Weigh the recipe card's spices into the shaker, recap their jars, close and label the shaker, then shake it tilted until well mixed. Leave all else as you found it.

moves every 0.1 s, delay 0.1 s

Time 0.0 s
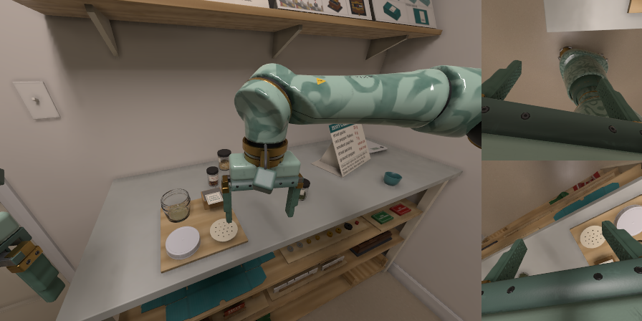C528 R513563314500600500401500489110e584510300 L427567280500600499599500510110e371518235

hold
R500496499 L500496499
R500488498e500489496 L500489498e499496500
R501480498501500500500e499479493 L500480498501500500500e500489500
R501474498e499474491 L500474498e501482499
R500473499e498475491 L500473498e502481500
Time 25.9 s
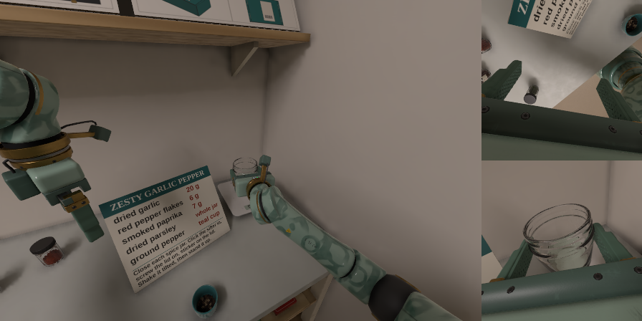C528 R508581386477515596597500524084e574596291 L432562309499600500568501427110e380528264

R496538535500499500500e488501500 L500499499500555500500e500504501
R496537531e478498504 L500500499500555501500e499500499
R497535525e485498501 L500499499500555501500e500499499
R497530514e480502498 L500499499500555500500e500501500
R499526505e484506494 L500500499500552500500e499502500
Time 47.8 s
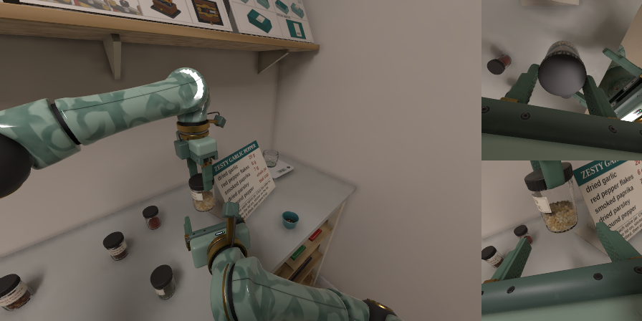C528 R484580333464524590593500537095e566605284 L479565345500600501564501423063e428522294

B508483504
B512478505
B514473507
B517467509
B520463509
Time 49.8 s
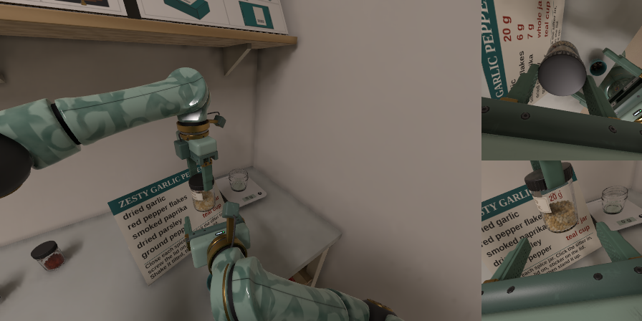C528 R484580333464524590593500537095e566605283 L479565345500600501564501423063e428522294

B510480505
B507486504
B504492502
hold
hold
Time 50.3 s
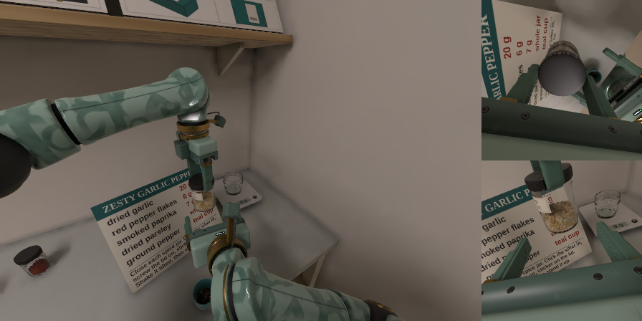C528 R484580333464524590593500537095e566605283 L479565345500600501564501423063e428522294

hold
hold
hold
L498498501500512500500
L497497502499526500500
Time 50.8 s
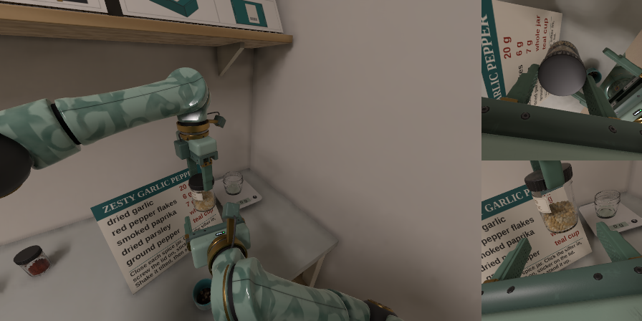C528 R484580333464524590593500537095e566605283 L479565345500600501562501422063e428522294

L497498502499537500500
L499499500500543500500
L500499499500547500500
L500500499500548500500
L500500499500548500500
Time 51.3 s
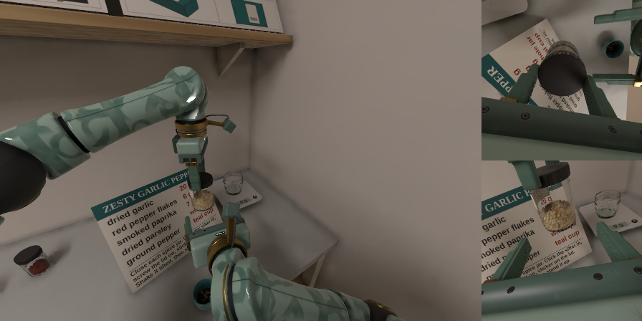C528 R484580333464524590593500537095e566605284 L479564345500600500493500400063e428528296

L500499499500547501500
L500499499500547501500
L501499499500548500500e503508502
L501499500500548500500e502503501
L500499500500548500500e500500500
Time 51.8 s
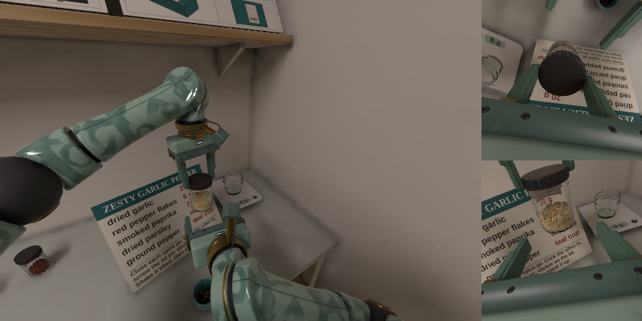C528 R484580333464524590593500537095e566605284 L479564345500600500418500442063e429534297

L500499499500548500500e501500501
L500499499500547500500e498499499
L501499499500547500500e500500500
L500499499500546500500e501501501
L500498499499541500500e500500499
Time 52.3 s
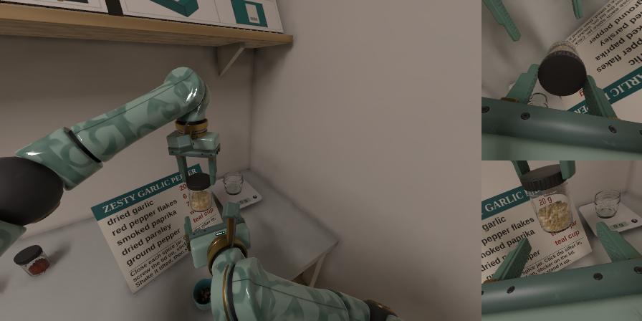C528 R484580333464524590593500537095e566605284 L479565345500600500403500526063e429534297

L500499499500533500500e500499500
L500502499500525500500
L500505500500518500500e497502499
L500507500500516500500e498504500
L500507499500515500500
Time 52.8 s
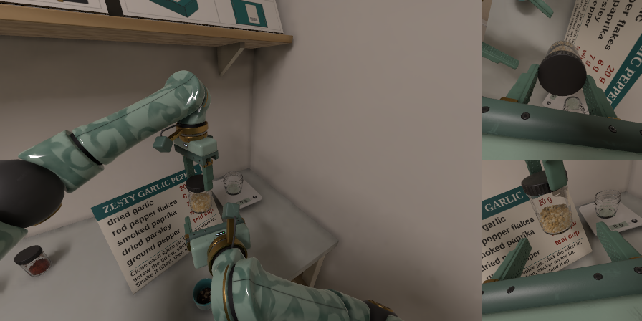C528 R484580333464524590593500537095e566605283 L479567346500600500430500571063e429536297

L500508499500516500500
L500508499500516500500e498507500
L500507499500515500500e498504500
L500505499500513500500e499504500
L500504499500509500500e499503500
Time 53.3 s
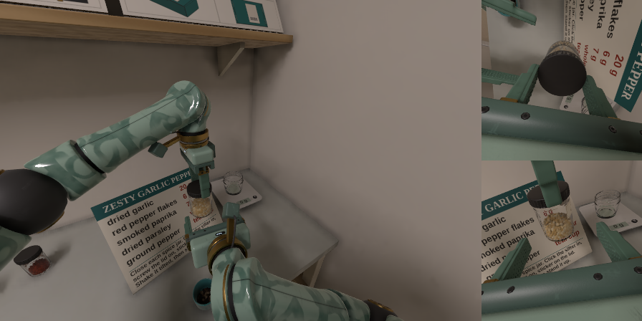C528 R484580333464523590593500537095e566605284 L478571345500600500452500588063e428540298

Le501501501
hold
hold
R494503509
R488507520
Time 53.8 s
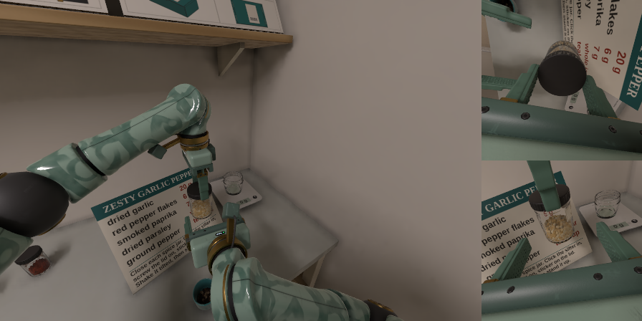C528 R483581335464523590593500537095e565604284 L479572345500600500455500589063e428540298

R484509527
R483509529
R484509528
R486508524
R492505513
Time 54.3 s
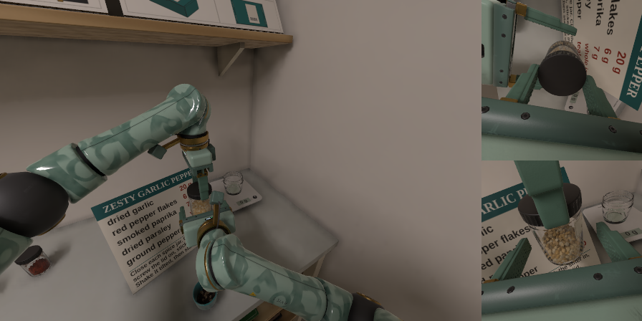C528 R475586349464524590593500537095e559602286 L478572345500600500455500589063e428540298

R498501504
R500499500
R500499500500500500460
R500500500500500500460
R500500499500500500460
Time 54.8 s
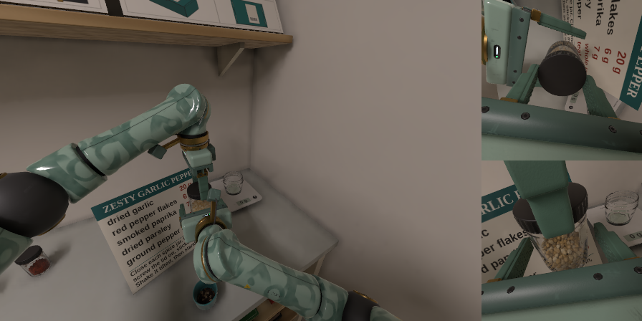C528 R474586351464523590593500537060e559602286 L478572345500600500455500589063e428540298

R500499499500500500460
R500499499500500500490
R500499499500500500490
R500499499500500500490
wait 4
L500499500500492500500
L500498500500482500500
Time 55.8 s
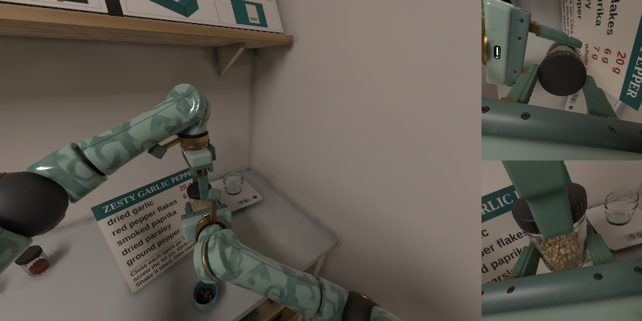C528 R474586351464524590593500537060e559602286 L478572345500600500455500589063e428540298

L501498500501469500500
L501498500501458500500
L501498499500448499500
L501498499500442499500
L501498499499443499500
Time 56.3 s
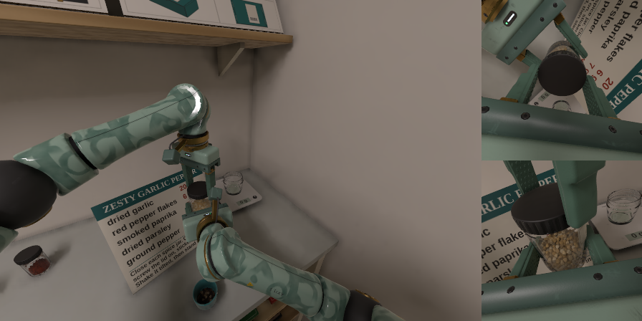C528 R474586351463524590593501538060e559602287 L478572346500600501405499532063e426533297

L502497499499445499500
L502497499499444499500
L502497498500444499500
L502497498500444498500
L503497498500444498500
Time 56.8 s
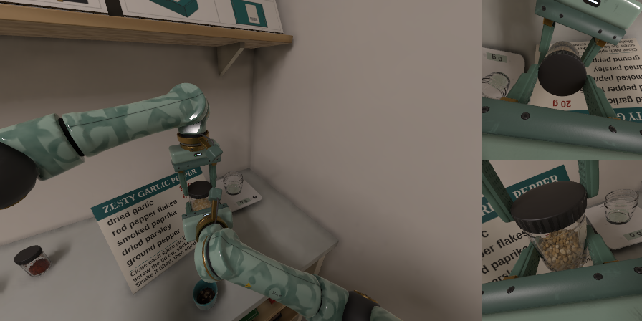C528 R475586351464524590593501537060e559602286 L478572346499600501422500437063e426525295

L503497498499444498500
L504497498499444498500e507480495
L504497498499444498500e508480495
L504496498500445498500e508481495
L504496498500445498500e507484495
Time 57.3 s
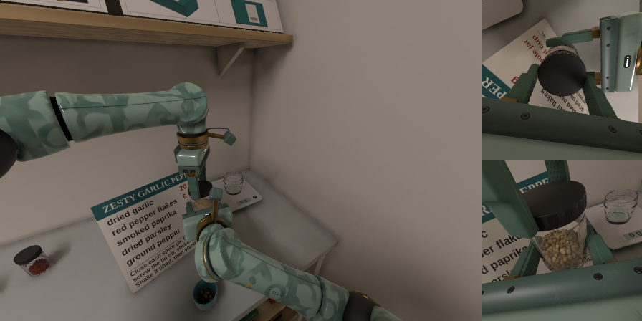C528 R475586351464524590593501537060e559602286 L477572346499600501515501401063e429515292

L504497499500444498500e504494498
L504497499500444498500e502499500
L504497499500444498500e499501499
L504497499501445497500e500500501
L504497499501444497500e498501500
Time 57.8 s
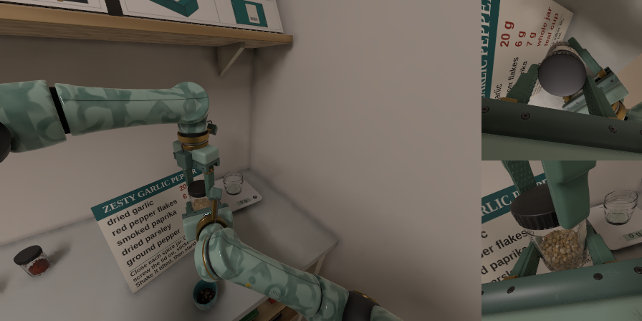C528 R475586351464524590593501537060e559602287 L478571345498600500587502451063e430513291

R498500498 L504497500501444497500e499499499
L504497500501447497500e499499499
L503497500501466497500e498500500
L503497500501487497500
L503497500
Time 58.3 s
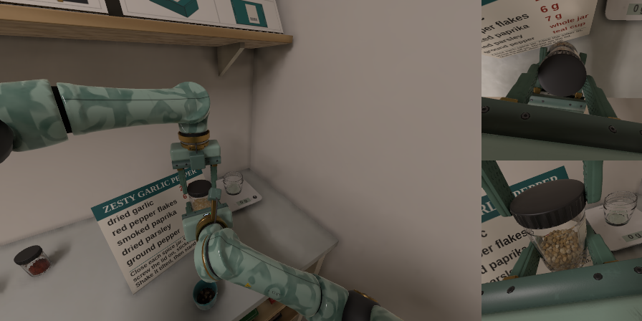C528 R475586351464524590593499537060e559602287 L478571345498600500595502530063e430513292

hold
L503497500501497497500
L503497500501483497500e497501500
L503497500501470497500
L503497500501470497500e496502500
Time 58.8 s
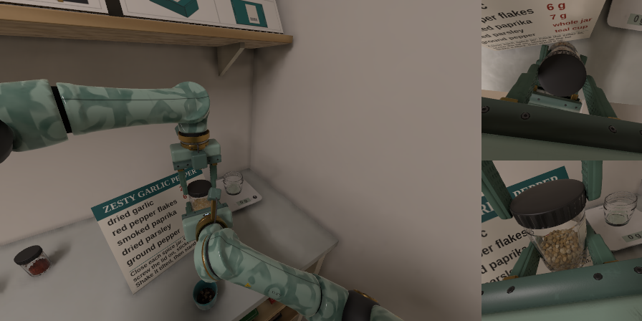C528 R475586351464524590593499537060e559602287 L478571345498600499589502545063e430513292

L502496500501476498500
L501490499500487499500
L500481498
L494472494501504500500
R501498501501500500500 L486468489500509500500
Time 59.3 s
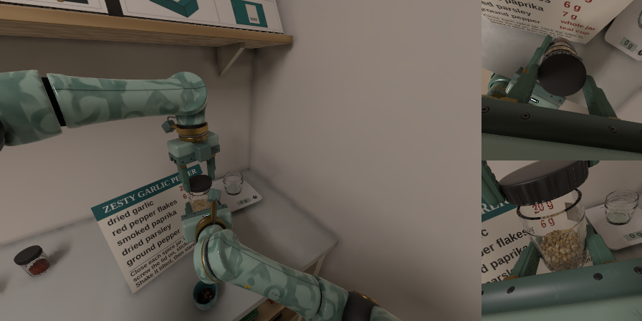C528 R474586351464524590593500537060e559602286 L478566345500600500573500568063e430511291

R505497508506499499500 L479468483500512500500
R511497518511499497500e516497504 L475471481500513500500
R516496526515498495500e521496506 L477476483499512501500
R520495532517498493500e523495506 L482481486499510501500
R523496538516498490500e523490509 L490489492499506500500
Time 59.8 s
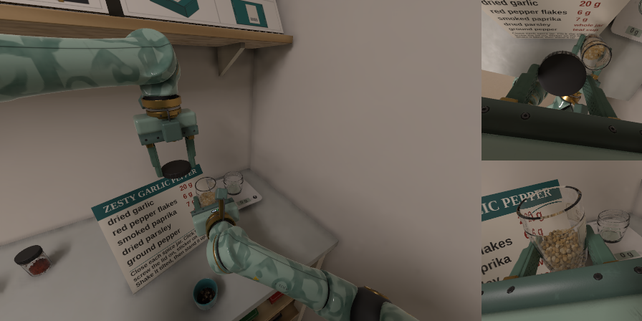C528 R480585361463508593591486538060e567600288 L466550337500600501586500550063e418503283

R526497542513499487500
R527498544510499484500
R527500543507499482500
R526501541506499482500
R525502540507499481500
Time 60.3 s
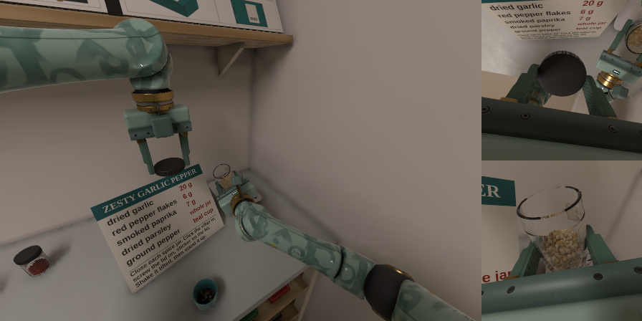C528 R494584384462503593582454534060e576590296 L465549336500600500587500549063e417503282

R523502538507499481500
R521502537506500482500
R520501534506500482500
R518499532506499481500
R516499530506499481500
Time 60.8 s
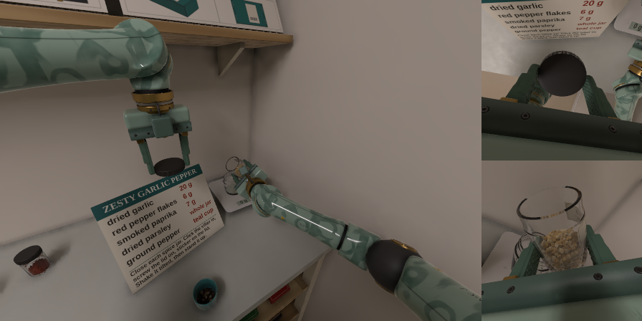C528 R505585403462504593561426528059e577580302 L465549336500600500587500549063e417503282

R514499527507499481500
R512501523507499481500
R509502520506499482500
R506503515506499482500
R504505511507499482500
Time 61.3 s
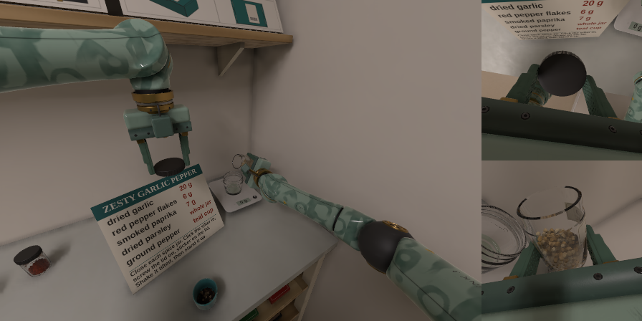C528 R511586416462506592531407519059e573574306 L465549336500600500587500549063e417503282

R502506506506499484500
R501505503504499488500
R500502501503500493500
hold
R499499499500500500500
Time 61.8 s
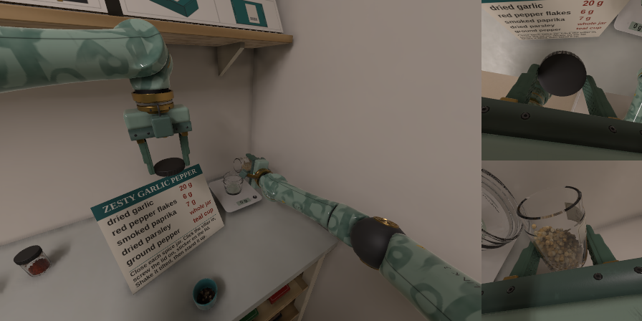C528 R511589418463507593513402512059e570573306 L465549336500600500587500549063e417503282

hold
hold
hold
hold
hold
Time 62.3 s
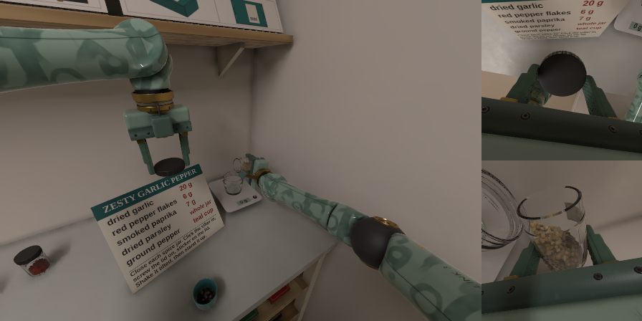C528 R511589418463507593513402513059e570573306 L465549336500600500587500549063e417503282

R501498499
hold
hold
hold
hold
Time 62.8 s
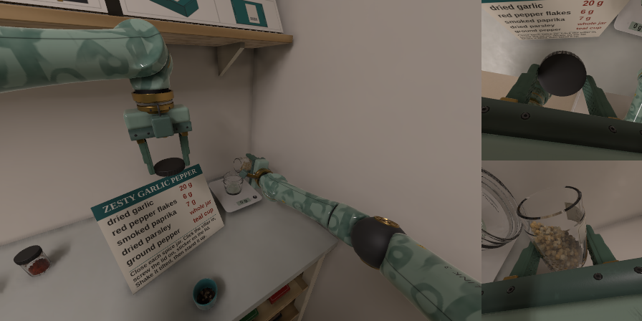C528 R511589418463507593513402513060e570573306 L465549336500600500587500549063e417503282

R496500507503499494500
R492503513505499489500
R492504509505499486500
R494501502506499486500
R497495499506499486500
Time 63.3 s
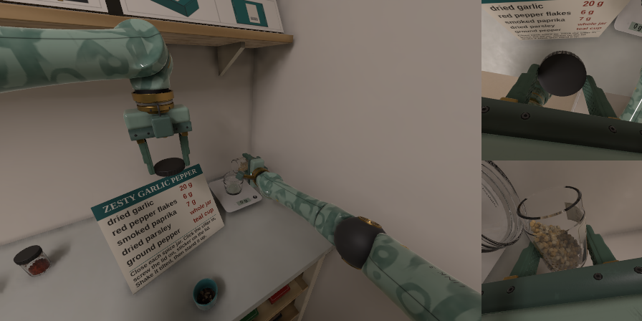C528 R509590421462507592497400507059e562573306 L465549336500600500587500549063e417503282

R497493498506499486500 L501499498
R496492498506499486500
R495493498505499488500
R499498499501500498500
R504503500496501509500
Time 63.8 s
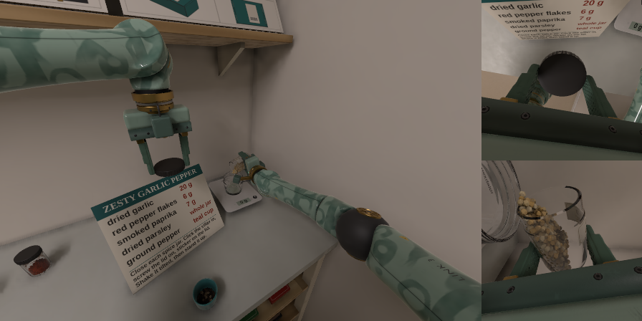C528 R507587421463507592475403497059e562569308 L465549336500600500587500549063e417503282

R505507500494501515500
R505505501494501514500
R503504500496501509500
hold
hold
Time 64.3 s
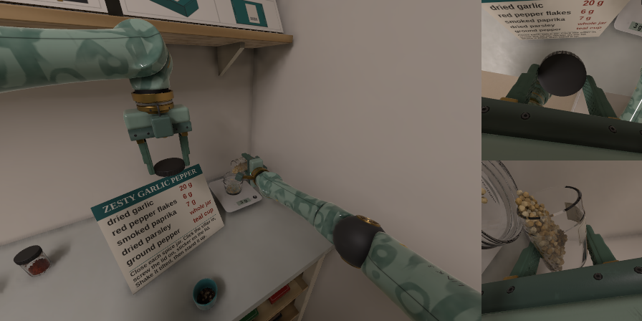C528 R509590422463507592495400506059e561573307 L465549336500600500587500549063e417503282

R500498499
hold
hold
hold
hold
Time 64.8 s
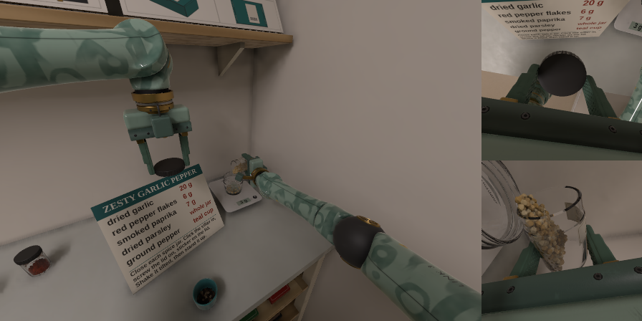C528 R509590422463507592495400506060e561573307 L465549336500600500587500549063e417503282

hold
R498496499503500495500
R497493498505499490500
R496492498506499487500
R496493498505499487500
R495493498505499487500
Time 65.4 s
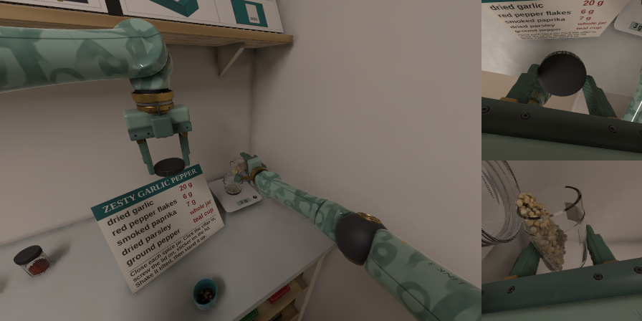C528 R507588421463507593480402499059e562570308 L465549336500600500587500549063e417503282

R496494498505499489500
R499498499501500498500
R503502500496501509500
R505505501494501515500
R505506500494501515500
